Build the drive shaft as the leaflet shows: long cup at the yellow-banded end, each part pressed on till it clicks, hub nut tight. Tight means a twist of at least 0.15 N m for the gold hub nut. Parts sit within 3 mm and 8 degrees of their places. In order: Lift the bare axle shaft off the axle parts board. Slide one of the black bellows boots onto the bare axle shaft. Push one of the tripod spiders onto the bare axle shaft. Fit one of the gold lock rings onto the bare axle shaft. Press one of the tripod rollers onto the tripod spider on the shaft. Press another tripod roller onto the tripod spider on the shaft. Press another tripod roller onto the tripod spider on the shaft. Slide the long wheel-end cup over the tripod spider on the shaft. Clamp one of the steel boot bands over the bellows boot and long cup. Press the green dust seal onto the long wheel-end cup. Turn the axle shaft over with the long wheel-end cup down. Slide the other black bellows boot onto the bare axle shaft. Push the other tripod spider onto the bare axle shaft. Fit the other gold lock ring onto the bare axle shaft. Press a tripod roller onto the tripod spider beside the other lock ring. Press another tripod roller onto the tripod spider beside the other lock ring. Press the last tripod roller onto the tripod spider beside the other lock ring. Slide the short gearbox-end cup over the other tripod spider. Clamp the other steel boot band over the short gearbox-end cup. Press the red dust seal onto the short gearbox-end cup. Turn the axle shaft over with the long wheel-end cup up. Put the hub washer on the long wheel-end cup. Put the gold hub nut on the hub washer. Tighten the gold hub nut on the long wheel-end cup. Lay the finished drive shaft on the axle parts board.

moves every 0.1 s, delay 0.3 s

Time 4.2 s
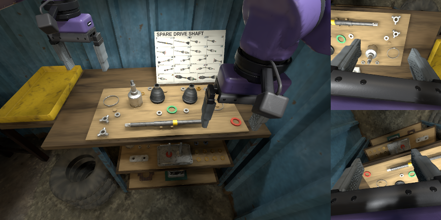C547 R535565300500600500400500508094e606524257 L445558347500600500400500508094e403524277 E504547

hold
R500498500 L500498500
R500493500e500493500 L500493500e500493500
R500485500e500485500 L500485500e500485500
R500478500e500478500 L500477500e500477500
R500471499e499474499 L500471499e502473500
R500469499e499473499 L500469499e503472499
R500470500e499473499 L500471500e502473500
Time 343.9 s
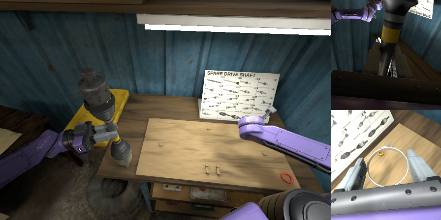C545 R605635358555562556570502429081e627582265 L458606331597499525475500597025e377584242 E477545

R438446510499478502500
R437446507499478501500
R436447504500478501500
R435447501500478501500
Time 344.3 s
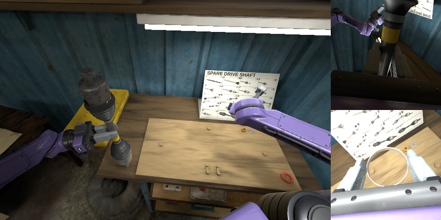C545 R581613364534565568588503453080e626582272 L458606331597499525475500597025e377584241 E477545

R435448498500479501500
R434449495500479500500
R434450493500480500500
R433452489500480500500
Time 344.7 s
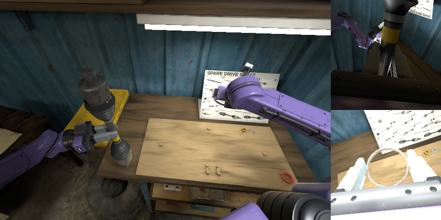C545 R559594366514566574598504478080e622577285 L458606331597499525475500597025e377584241 E477545

R433453486500481500500
R433454483501481501500
R433455481501482501500e463468529
R433457478502483501500
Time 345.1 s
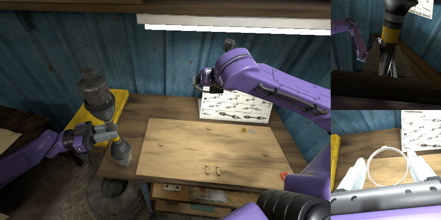C545 R536577364496566575600503503080e614568300 L458606331597499525475500597025e377584241 E477545

R433460475502484500500
R432461472502485500500
R433462469503485501500e452468515
R433463466503487501500e450469511
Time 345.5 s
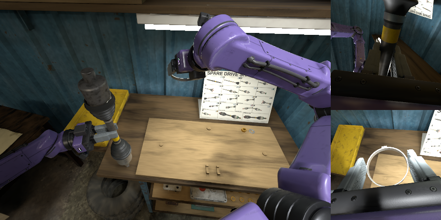C545 R515563359481565573597503522080e601556311 L458606331597499525475500597025e377584241 E477545

R435465464504488501500e449470507
R435468462504489501500e447469501
R436470461505490501500e447471497
R439475464505492501500e448475494
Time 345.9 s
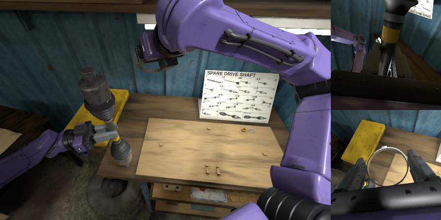C545 R491549349468564570592502540080e585543316 L458606331597499525475500597025e377584241 E477545

R445482470504493502500e453481494
R456494484503495502500e463492497
R468505497e474500502
R481510505e485505504
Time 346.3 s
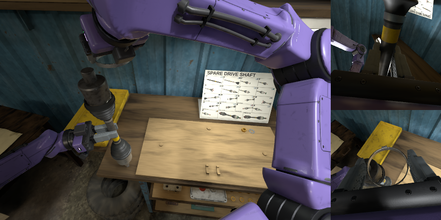C545 R466537335459560568585499552080e565532316 L458606331597499525475500597025e377584241 E477545

R490508507
R496505504
hold
hold
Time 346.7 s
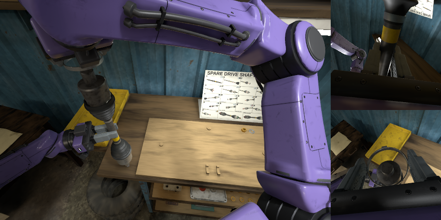C545 R453537331455558568583499556080e555531316 L458606331597498525475500597025e377584242 E477545

hold
hold
hold
hold
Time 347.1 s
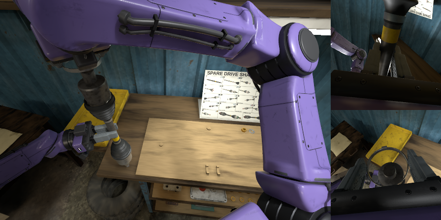C545 R452538332455558568583500556080e554531316 L458606331597499525475500597025e377584241 E477545

hold
R501500499
hold
hold
